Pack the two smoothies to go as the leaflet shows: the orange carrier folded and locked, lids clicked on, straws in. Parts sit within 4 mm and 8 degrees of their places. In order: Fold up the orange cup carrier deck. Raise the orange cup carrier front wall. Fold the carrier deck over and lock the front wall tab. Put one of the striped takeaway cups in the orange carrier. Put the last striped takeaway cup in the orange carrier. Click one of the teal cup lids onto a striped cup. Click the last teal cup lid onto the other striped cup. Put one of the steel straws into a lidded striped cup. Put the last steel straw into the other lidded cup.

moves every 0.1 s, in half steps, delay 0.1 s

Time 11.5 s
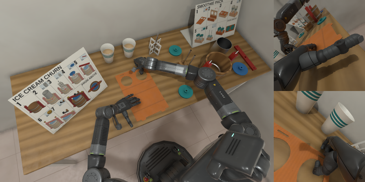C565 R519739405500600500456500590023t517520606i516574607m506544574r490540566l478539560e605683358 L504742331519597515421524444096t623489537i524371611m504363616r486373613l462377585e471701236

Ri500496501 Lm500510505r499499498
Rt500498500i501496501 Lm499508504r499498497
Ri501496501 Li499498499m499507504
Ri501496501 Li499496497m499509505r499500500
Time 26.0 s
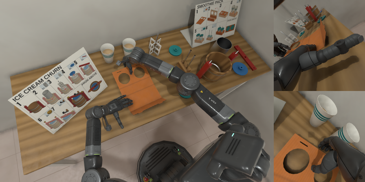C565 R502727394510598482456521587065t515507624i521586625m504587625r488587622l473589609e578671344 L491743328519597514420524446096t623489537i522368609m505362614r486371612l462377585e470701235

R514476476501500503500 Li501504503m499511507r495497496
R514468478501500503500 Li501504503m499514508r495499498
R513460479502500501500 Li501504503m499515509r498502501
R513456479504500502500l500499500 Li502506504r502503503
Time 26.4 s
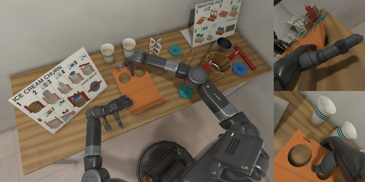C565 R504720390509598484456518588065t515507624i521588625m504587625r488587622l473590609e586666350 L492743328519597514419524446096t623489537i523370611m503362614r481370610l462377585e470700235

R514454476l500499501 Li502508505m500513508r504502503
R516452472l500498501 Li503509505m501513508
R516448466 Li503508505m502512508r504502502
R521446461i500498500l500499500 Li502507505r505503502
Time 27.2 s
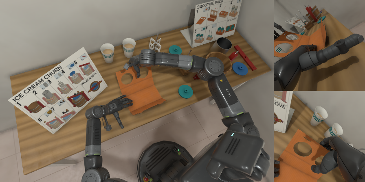C565 R513700374507599486455516588065t515507624i521587625m504587625r488587622l472590609e600653355 L492742328520597514419524446096t623489537i524374613m505364616r488374612l462377585e470700235

R536474430504500502500 Li497500500m498509505r493499500
R538482429507500505500 Li498495496m499508504r497499500
R540494426510500506500l500499500 Li500494496m500507504r500499501
R540504426513500505500l500501500 Li502494495m502508504r504500501
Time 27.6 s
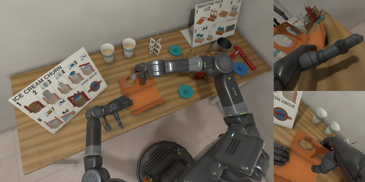C565 R520696359504600492455509589065t515507624i521587625m504587625r488587622l473588610e608648356 L492743328520597514419524446096t623489537i522369610m503362614r483371611l462377585e470700235

R539516427518500508500l500501500 Li503496496m503511506r505502502
R537524431523500512500i500499501 Li502503502m503513508r506504503
R535530432527500513500e496486494 Li500505504r505506504
R532536438529500514500e479482487 Li499505504m502512508r504508504l497500500
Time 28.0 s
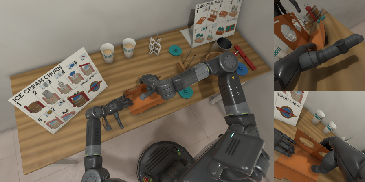C565 R528701344495599509455490589066t515507624i521588626m504588625r488587622l473588609e610646356 L491743328519597514419524446096t623489537i525370610m505362614r486371612l464377586e470701235

R526542448531500515500e465490485 Lm501512508r502506503l493500500
R522542457531500515500m500499500 Li499503503r500505502l491499498
R519544465529500514500i500497499 Li499505504m501512508r499505502l491498496
R516542472527500513500e443512481 Li500506505m502513508r498505502l490498496
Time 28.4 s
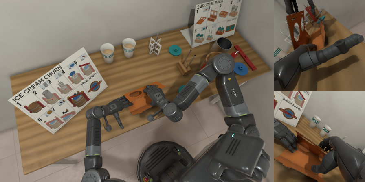C565 R532710336484594531458465584066t515507624i521588626m504588625r488587622l473588610e601646353 L492743328519597515419524447096t623489537i523371612m503362615r485373612l463378587e470701235

R510542480525500513500m499498500e440518477 Li501507505m503514508l490498496
R507542488523500512500e444524479 Lm504514508r499503503
R505540493521500511500e449532481 Li503502502m505513507r500502503
R503536499520500510500m500498500e457532484 Li504498498m506512506r501503503l495498496
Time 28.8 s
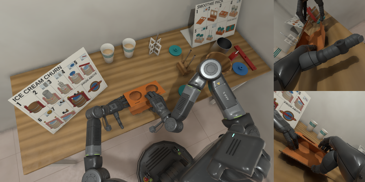C565 R533718333476585547462447576065t515507624i521587625m503587625r488587622l473588610e590651349 L492742328520597514419524447096t623489537i524373613m503364616r484374613l458378586e470700235

R497524507515500506500i499498500e473524491 Li504494496m506511506r502500501l498497495
R493514517507500503500 Lm506510505r501500500l501497495
R492504520498500499500m501499500 Li502494495r500499499l504497495
R490500524490500494500i500499501 Li499496497m503512507r498500499l506499500
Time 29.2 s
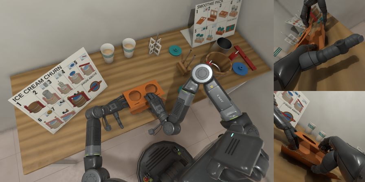C565 R531722336473581552463442572064t515506624i520585625m504586625r488587622l473588610e587654348 L491743328519597514419524446096t623489537i527369610m506362615r487372612l458375581e470701235

R490498524486500492500 Li497501501m501513508r496499498l504501503
R491498522485500494500t500501500i501500501 Li497504503m500513508r495500499l501502504
R496498514491500496500m500501500 Lm499513508r495502500l500502503
Rt500502500i501501500 Lm498513508r498504502
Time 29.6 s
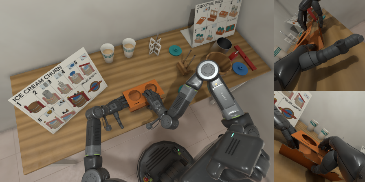C565 R530722340477587545461450577065t515505624i521585626m504586625r488587622l473588610e592651350 L492743328519597514419524446096t623489537i524370611m504362615r482371611l462376584e470701235

Li499504503m498513508r502505504l500501501
Rt499503500 Li500505504m499513508r506505505
Rt500502500i500502499m500498500r500498500 Li500507505m500513508r508505505
Rt500501500m500492500r500493500l500495500 Lm501513508r510505504
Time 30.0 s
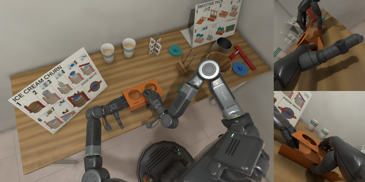C565 R530722340477587545461450577066t515505624i521586626m504587625r488587622l473588610e593651350 L492742328520597514419524446096t623489537i524372612m504363616r484373613l462377585e470701235

R503498499502500501500t500502500i500501500m500499500r500495500l500496500 Li500501501r510504503
R503498499504500502500t500510500i500496500l500497499 Li500498498m501512507r507504501
R503498499506500502500m500502500 Li500494495r501498498
R501496498505500504500i500496500m500498500r500499500l499500498 Lm500511506r495495495
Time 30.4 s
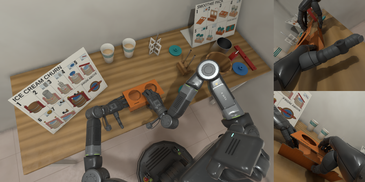C565 R530722340477585547461448576061t516509624i521585625m504585625r488582622l473582610e592651350 L492742328520597514419524446096t623489537i524372612m505364616r491373613l462377585e470701235

R502496496503500503500t499507500i500496500m500495500r500497500l499499499 Li500494495m499511506r489495495
R503496497504500502500t500506500i500496500m500494500l499498500 Li500497497m499511506r488497496
R503496497504500502500t500506500i500496500r500497500l500498500 Li500501501m499512507r496502501
R503496497504500502500t500506499i500496500m500496499r500497500l500497500 Li500502502m500514508r503504503
